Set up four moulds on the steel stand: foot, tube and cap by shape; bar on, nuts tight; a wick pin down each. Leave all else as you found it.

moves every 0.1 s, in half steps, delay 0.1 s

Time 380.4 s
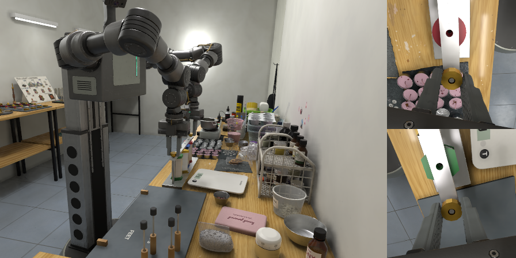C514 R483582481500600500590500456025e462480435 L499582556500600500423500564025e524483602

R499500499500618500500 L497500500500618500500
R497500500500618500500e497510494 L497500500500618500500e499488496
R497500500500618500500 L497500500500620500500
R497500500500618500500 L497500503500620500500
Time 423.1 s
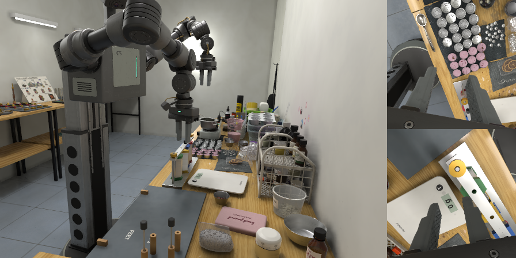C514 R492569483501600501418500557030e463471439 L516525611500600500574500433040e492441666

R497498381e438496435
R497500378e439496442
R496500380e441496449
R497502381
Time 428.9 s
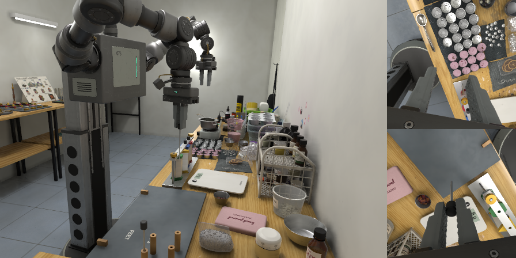C514 R490549458500600499418500558014e443460423 L516525611500600500574500433040e492441666

R500496619e558488564
R500498619e560492568
R500500619e560494573
R500506619e560498579
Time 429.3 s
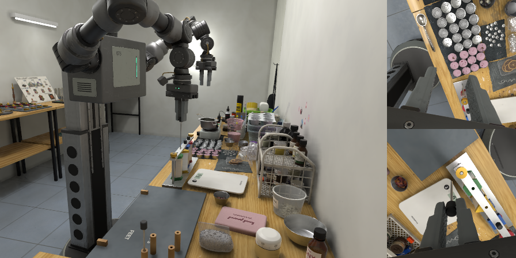C514 R490548485500600500418500558014e458458440 L516525611500600500574500433040e492441666

R500514616e558506586
R502522600e551514576
R500532571e538522555
R500530537
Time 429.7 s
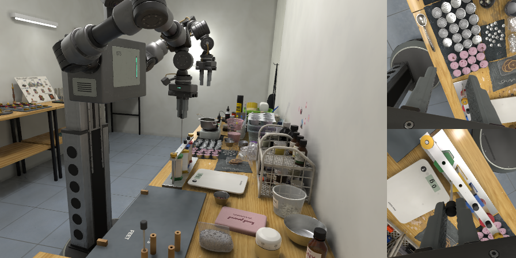C514 R490550505500600499418500557014e467459453 L516525611500600500574500433040e492441666

R499518513
hold
R499500499
hold
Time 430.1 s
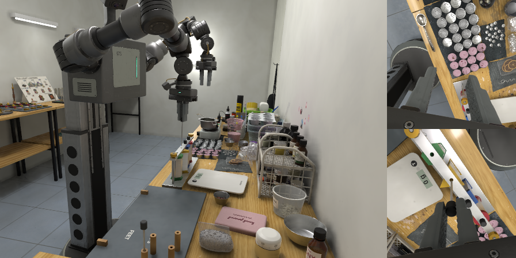C514 R489554510500600500418500558014e470462457 L516525610500600500574500433040e492441666

hold
R500502500
R500504497
R499508499501498499500
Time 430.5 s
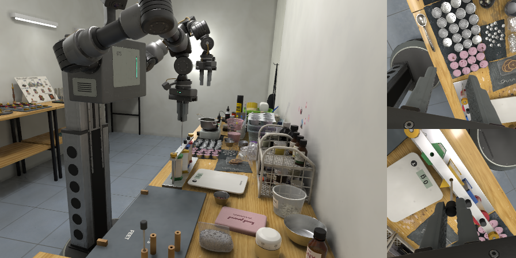C514 R490554510500600500418500558014e470462457 L516525611500600500574500433040e492441666

R499510499
R499516499500500500500
R500520500
R500528500
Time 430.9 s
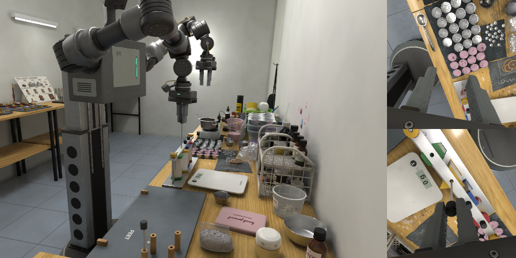C514 R489557510500600500418500557014e470464456 L516525611500600500574500433040e492441666

R500534500
R500544500
R500550500
R500552500
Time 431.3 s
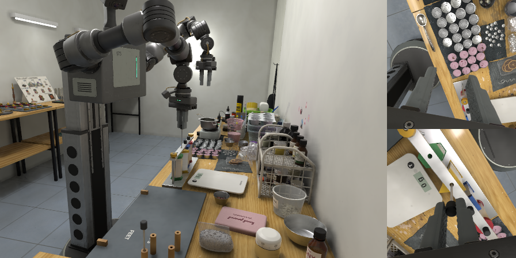C514 R489565510500600500418500557014e473471457 L516525611500600500574500433040e492441666

R499552499
R499550499
R500542500e508528508
R500534500
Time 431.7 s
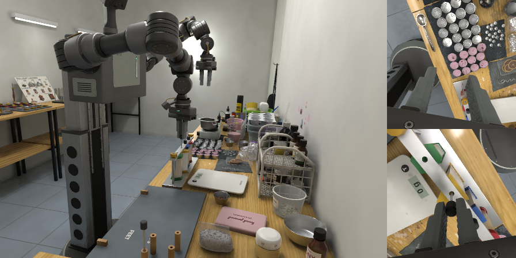C514 R489574510500600500418500557014e475477457 L516525611500600500574500433040e492441666

R500528500
R500526500
R500520500
R500516500
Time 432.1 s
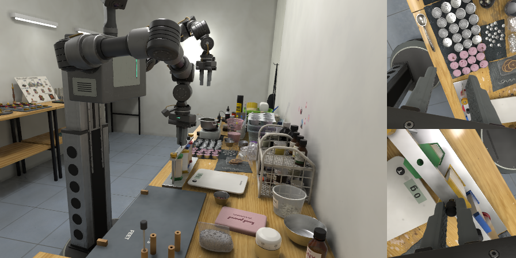C514 R490581510500600500418500557014e476482458 L516525611500600500574500433040e492441666

R499512501
hold
R500500500
hold
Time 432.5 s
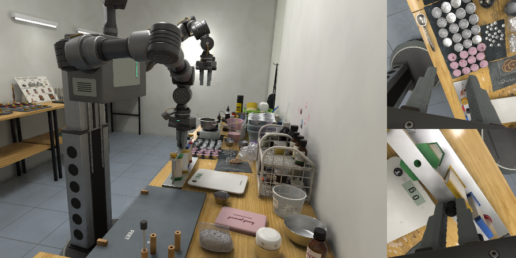C514 R489583510500600500418500557014e476484459 L516525611500600500574500433040e492441666

hold
R500498500500500500515
hold
hold
R500500500
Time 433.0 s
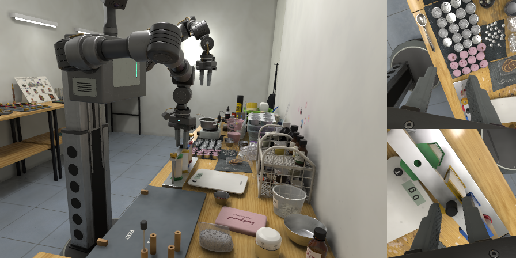C514 R489583510500600500418500557029e476484458 L516525611500600500574500433040e492441666

R500488500
R500466500
R497448477
R491446441
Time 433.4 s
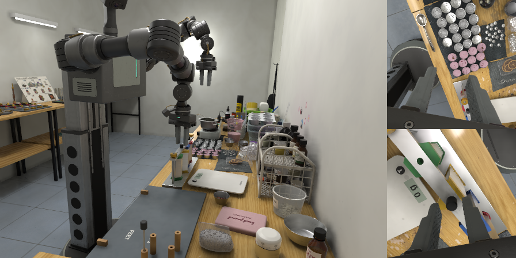C514 R490578510500600500418500557029e476481458 L516525611500600500574500433040e492441666

R489456407e450458419
R487470388e440468410
R486482381e433480405
R486488381e431490411
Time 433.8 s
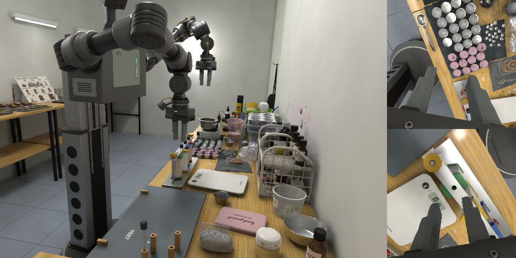C514 R487570488500600500418500557029e463473439 L516525610500600500574500433040e492441666

R487492383e428494417
R487494383e426498424
R487498380e425500431
R487500380e426502438
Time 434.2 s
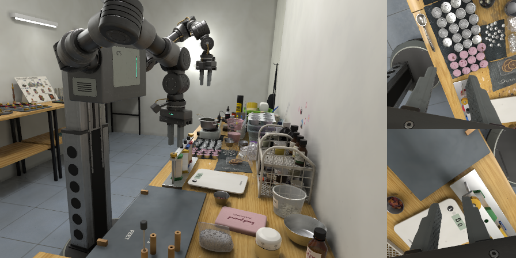C514 R485569467500600500418500557029e452472426 L516525611500600500574500433040e492441666

R487500380e428504445
R486500381e428504451
R486502381e432504458
R486502381
